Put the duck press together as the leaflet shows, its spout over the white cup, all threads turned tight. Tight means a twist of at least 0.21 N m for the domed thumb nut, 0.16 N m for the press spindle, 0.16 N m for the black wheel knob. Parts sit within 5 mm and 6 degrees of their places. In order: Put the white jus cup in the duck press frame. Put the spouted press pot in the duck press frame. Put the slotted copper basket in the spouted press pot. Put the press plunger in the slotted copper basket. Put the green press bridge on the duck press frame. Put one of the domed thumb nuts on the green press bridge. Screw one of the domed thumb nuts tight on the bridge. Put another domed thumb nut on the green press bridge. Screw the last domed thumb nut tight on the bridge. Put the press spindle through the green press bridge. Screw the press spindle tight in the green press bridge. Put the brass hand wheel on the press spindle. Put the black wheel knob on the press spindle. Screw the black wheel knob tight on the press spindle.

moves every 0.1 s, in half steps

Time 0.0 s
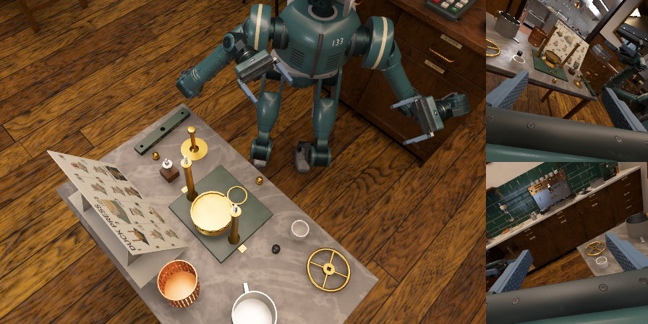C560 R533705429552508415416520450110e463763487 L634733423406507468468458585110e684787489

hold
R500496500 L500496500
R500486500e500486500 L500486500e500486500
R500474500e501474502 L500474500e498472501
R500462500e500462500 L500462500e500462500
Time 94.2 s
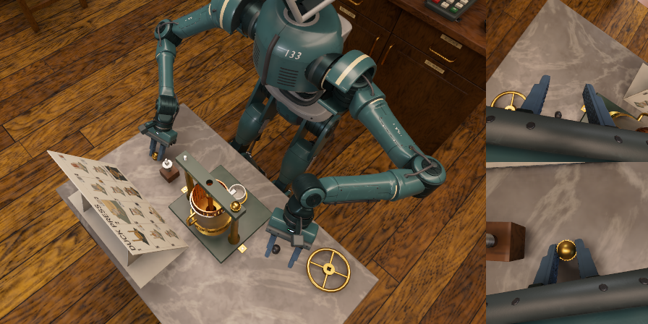C560 R434797428474587459415500553026e444736525 L533730315479586454409500542051e617693355

hold
hold
hold
R502480499
R505456496
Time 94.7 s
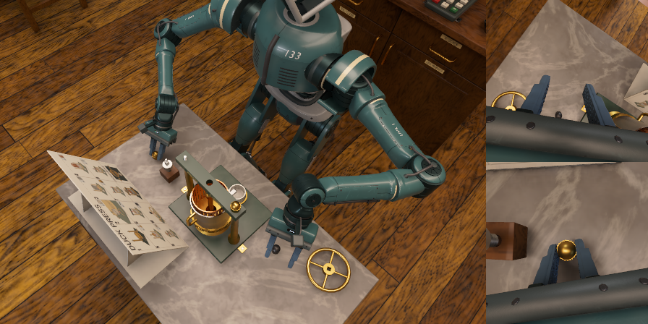C560 R434794428474587459416501553026e444736525 L533730315479587454409500542051e617693355

R511428487500498500500
R521410477
R527400471500496500500
R530400467e481476455
R534404465500496500500e483476447
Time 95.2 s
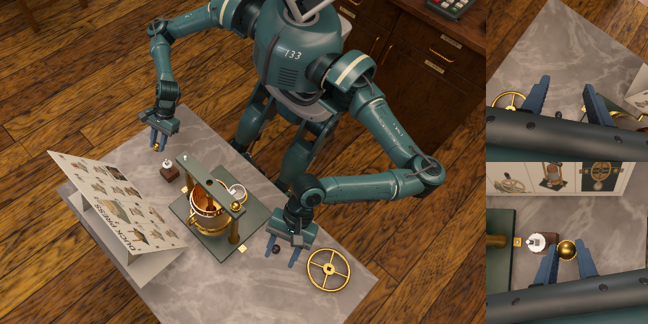C560 R440769421475587458414500551026e439730519 L533730315479586454409500542051e617693355

R537402462500496500500e485478440
R541404461500496500500e487478433
R543408463500496500500
R547410462500496500500
R549412459500496500500
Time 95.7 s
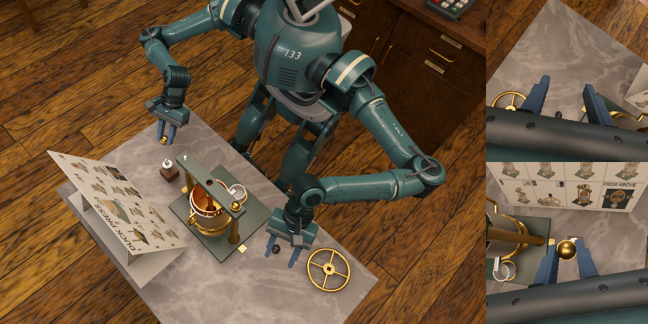C560 R451745411477587457412500548026e436724500 L533730315479587454409501542051e617693355

R550414455500496500500
R551416452e505444415
R553418452500498500500e501416425
R551424454500496500500e501400439
R540442464e506420457
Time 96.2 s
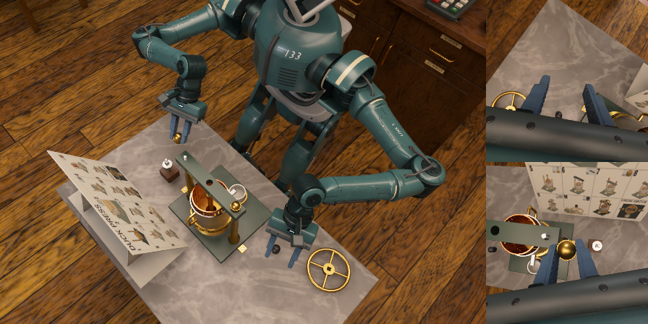C560 R466721397478587457411500545026e437705478 L533730315479587454409500542051e617693355

R528460473e508454471
R515480485 Le501494502
hold
hold
hold
hold
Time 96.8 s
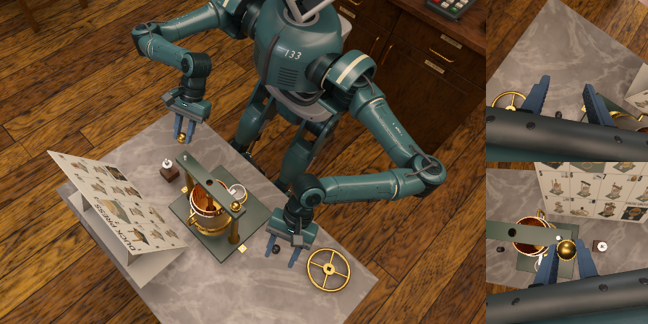C560 R468717395478587457411500545026e438698474 L533730315479587454409500542051e617692355

hold
R503510482
R505520467
R505524465
R503522474
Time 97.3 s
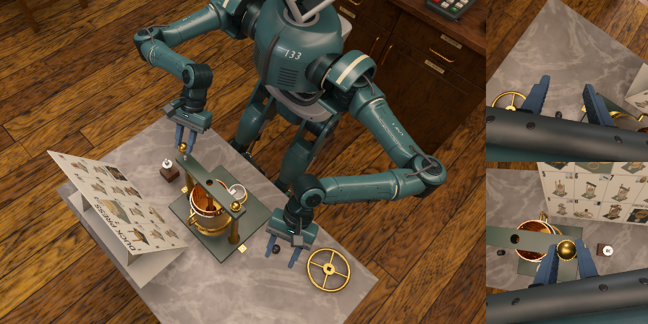C560 R469722389478588457411500545026e440700470 L533730314479587454409500542051e617692355

R502520487
R502518493
R501520498
R501520498
R500518500
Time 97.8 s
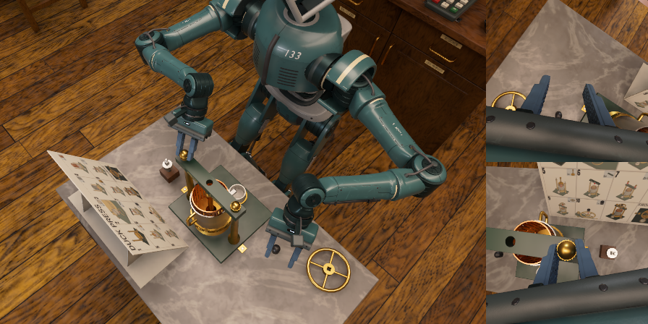C560 R470727387478587457411500545026e441702470 L533730315479587454409500542051e617692355

R500514500
R500508500
hold
R500502500
hold
R500502500500502500518
hold
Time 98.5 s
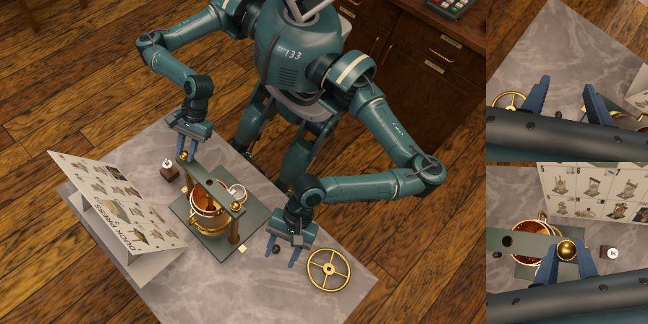C560 R470729387478587457411500545028e441703470 L533730315479586454409500542051e617692355

hold
hold
R500500500503496497500
R500500500521476492500
R502498501538454489500
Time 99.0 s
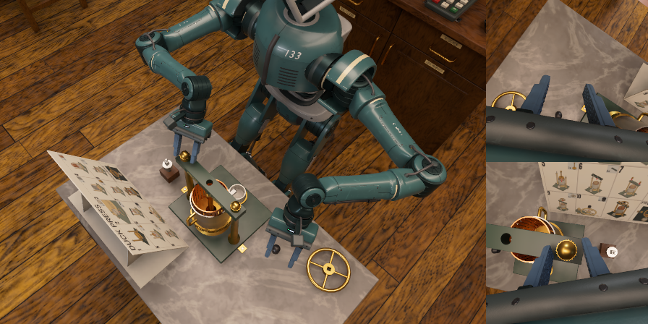C560 R470729387483591461408500539044e441703469 L533730315479586454409500542051e617692355

R502498501551436490500
R503500503552424493500e530450452
R503498503542416501500e528440461 Le500502500
R501496502528410504500e526448468
R500498500514404504500
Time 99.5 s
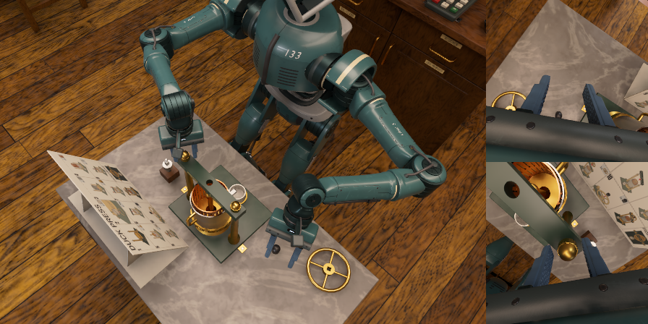C560 R470729388500600498406500466044e448690459 L533730315479587454409500542051e617692355

R500500500503402503500
R498502501501400502500
R498500501500400500500
R500500500500400500500
R500500500498402501500
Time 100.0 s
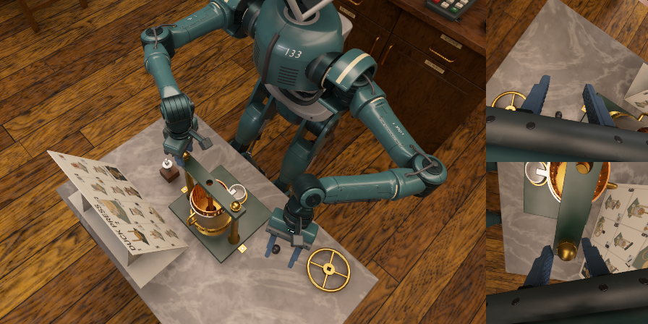C560 R470729388500600500473500404044e449689458 L533730315479587454409500542051e617692355

R500500500500402500500
R500500500500402500500
R500500500500402500500
R500500500501402502500
R500500500499400502500
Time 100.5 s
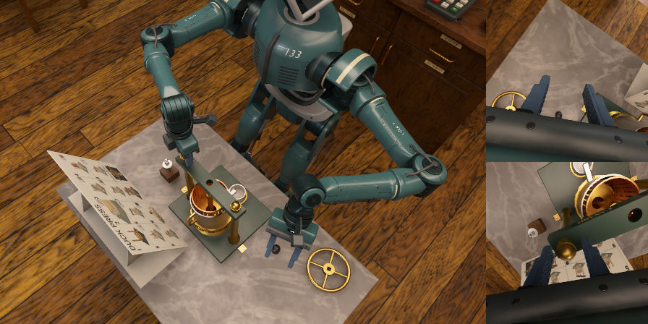C560 R470729388500600500553500415044e449688458 L533730315479587454409500542051e617692355

R500500500498402501500
R498500501500412500500
R499500498500426500500
R501500498500458500500
R500500500500486500500
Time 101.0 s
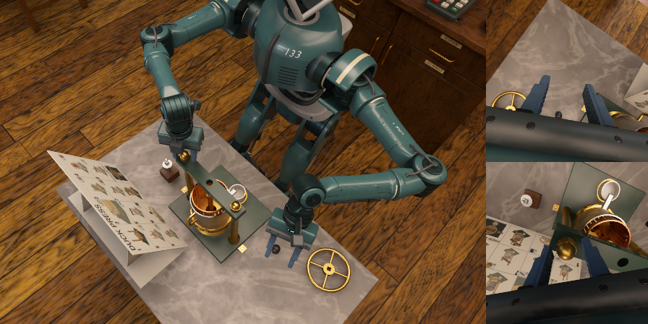C560 R470729388500600500598500480044e448688459 L533730315479586454409500542051e617692355

hold
hold
R500500500500512500480
R498500501500526500500
R498500501500538500500
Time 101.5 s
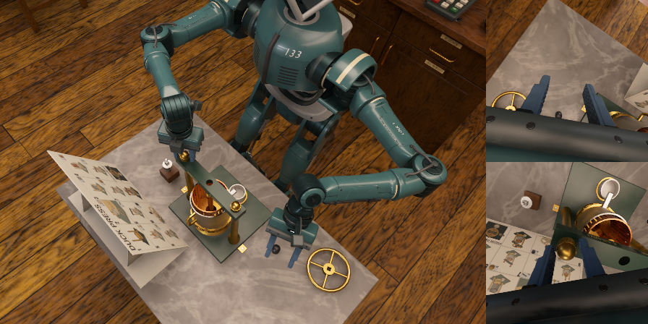C560 R470729388500600500597500476037e448688459 L533730315479587454409500542051e617692355

R500500500500550500500
R500500500500572500500
R500500500500594500500
R500500500502602499496
R500500500501602498500
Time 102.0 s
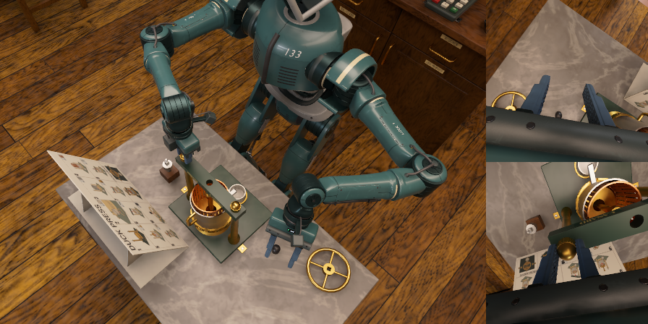C560 R470729388500600500553500415027e448688459 L533730315479586454409500542051e617692355

R500500500499602498500
R500500500500604500500e501508498
R500500500500604500500
R499500498500604500500
R499500498500604500500
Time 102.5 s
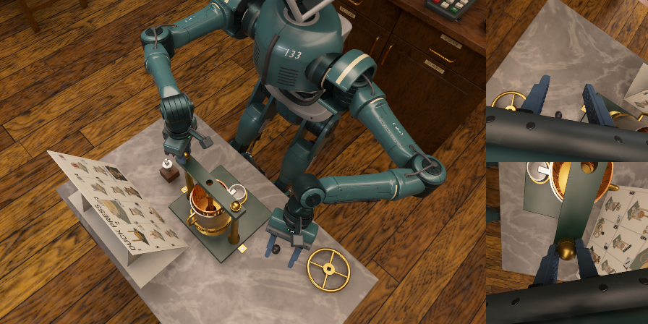C560 R470729388500600501459501409026e449689458 L533730315479587454409500542051e617692355

R499500498498604501500
R499500498498604501500
R499500498499604498500
R499500498499604498500
R499500498500604500500e499484504
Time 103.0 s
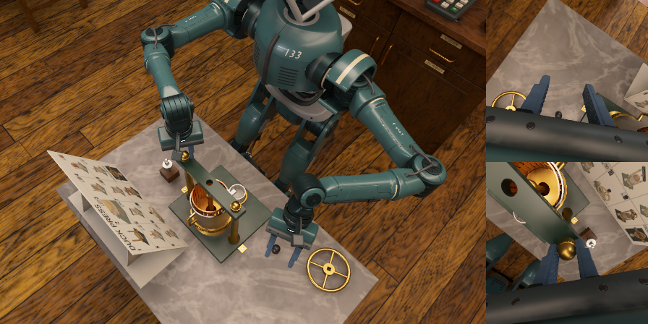C560 R470729388500600500401500484026e448689459 L533730315479586454409500542051e617692355

R499500498500604500500
R499500498500604500500
R499500498500604500500
R498500499500604500500
R498500499500604500500
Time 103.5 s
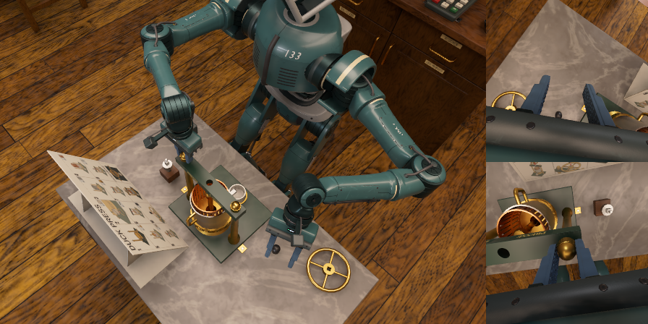C560 R470729388500600500433500574026e448687459 L533730315479586454409500542051e617693355

R498500499500598500500
R498500499500576500500
R498500499500550500500
R498500499500536500500
R498500499500534500500
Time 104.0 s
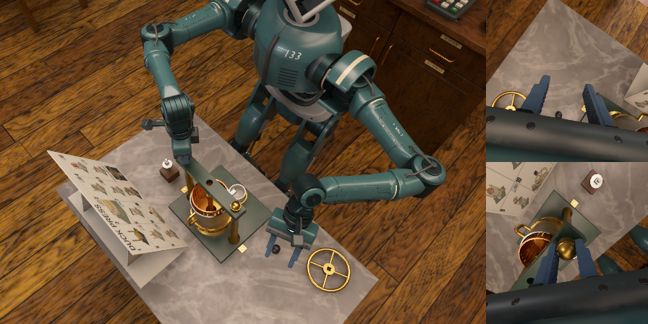C560 R470729388500600500491500600026e449686459 L533730315479586454409500542051e617693355

R498500499498534501500
R498500499498538501500
R498500499500564500500
R498500499500588500500
R498500499500584500500
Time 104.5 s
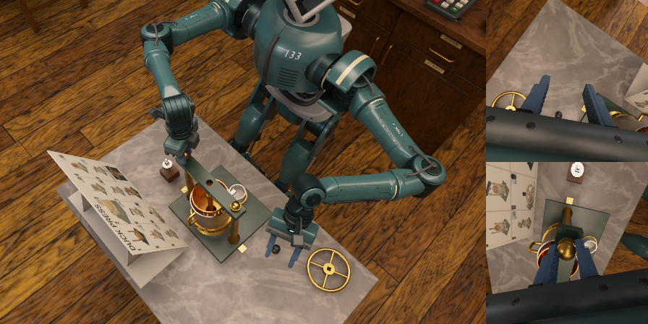C560 R470729388500600500543500590026e449686459 L533730315479586454409500542051e617693355

R498500499499566498500
R498500499500538500500
R498500499500512500500
hold
hold
